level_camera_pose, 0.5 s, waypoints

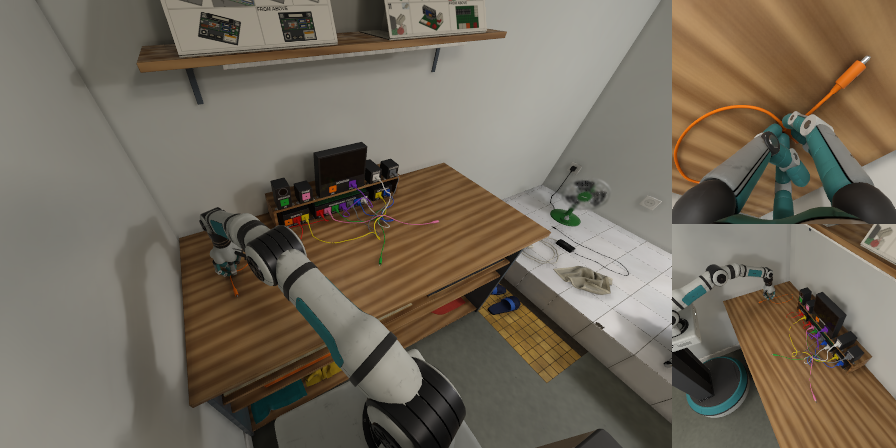R -395 811 614, -3 100 -2, -96 -4 -26, 25, tips 0 28 100, 10 -3 148, 10 14 147, -11 12 147, -10 -3 148. Base. Camera 835, 0 68 73, 100 0 0
R401703404497600498404496474025t500500500i500500500m500500500r500500500l500500500 B500500500

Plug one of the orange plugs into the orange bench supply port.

Rt500500499i501500500m498501499r500501499l498499500 B500499500
